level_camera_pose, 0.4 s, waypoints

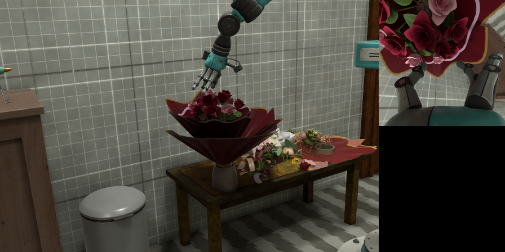R 57 196 1264, -32 92 21, -48 3 -88, 55, tips 0 -36 122, 19 84 110, 0 34 123, -19 83 111. Camera 604, -1 25 97, 100 6 0
R514549566468592521452503412055t500500500i500500500m500500500r500500500

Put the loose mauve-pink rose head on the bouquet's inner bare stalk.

R514551566468592521452503412054t500501500i500503497r500501499
